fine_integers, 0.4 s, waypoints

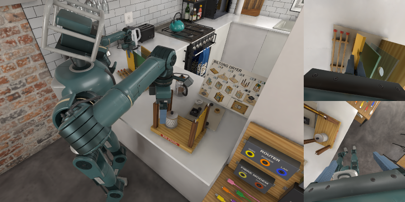R 357 -206 439, 0 0 -100, 0 -100 0, 110. L 167 761 174, 3 2 -100, 86 51 4, 4. Base. Camera 305 -701 899, 3 76 -65, 100 -4 0
35744,-20631,43884,-31415,-1,-3,11000,16686,76140,17448,15384,27184,551,446,0,0,0

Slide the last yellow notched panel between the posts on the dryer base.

35723,-20704,43876,-31407,0,-4,11000,21613,62571,23766,18850,24961,371,44,2,-13,2
